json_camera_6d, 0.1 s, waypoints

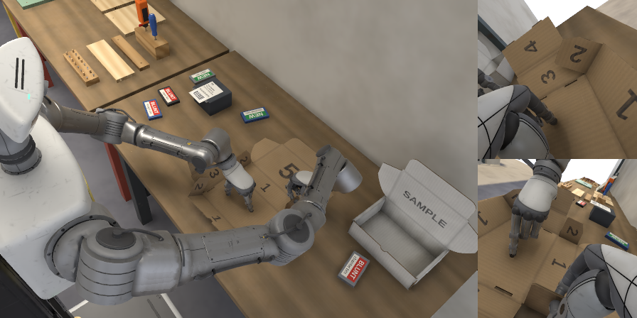R 181 137 1352, -19 72 67, -63 -61 48, 0, tips 18 43 122, 19 58 123, 7 47 78, -11 44 70. L 1 141 1386, -2 63 77, -80 -47 37, 58, tips 10 -1 135, 16 -100 138, 7 -49 70, -11 -46 62. Base. Camera 1176, 3 -64 -77
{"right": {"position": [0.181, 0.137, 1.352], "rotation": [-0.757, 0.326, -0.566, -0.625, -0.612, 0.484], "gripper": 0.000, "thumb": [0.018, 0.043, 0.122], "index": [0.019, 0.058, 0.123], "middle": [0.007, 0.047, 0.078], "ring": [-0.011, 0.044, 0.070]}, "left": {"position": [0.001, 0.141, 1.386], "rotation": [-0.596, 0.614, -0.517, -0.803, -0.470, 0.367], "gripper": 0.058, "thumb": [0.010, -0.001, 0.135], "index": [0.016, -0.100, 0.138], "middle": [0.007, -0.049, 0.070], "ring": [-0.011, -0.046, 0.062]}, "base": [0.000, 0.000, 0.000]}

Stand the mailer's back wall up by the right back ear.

{"right": {"position": [0.177, 0.138, 1.346], "rotation": [-0.779, 0.450, -0.437, -0.626, -0.607, 0.490], "gripper": 0.000, "thumb": [0.021, 0.064, 0.113], "index": [0.023, 0.039, 0.111], "middle": [0.007, 0.047, 0.074], "ring": [-0.011, 0.044, 0.066]}, "left": {"position": [-0.002, 0.148, 1.395], "rotation": [-0.595, 0.610, -0.523, -0.803, -0.461, 0.377], "gripper": 0.043, "thumb": [0.010, -0.009, 0.136], "index": [0.017, -0.093, 0.139], "middle": [0.007, -0.048, 0.069], "ring": [-0.011, -0.046, 0.060]}, "base": [0.000, 0.000, -0.001]}
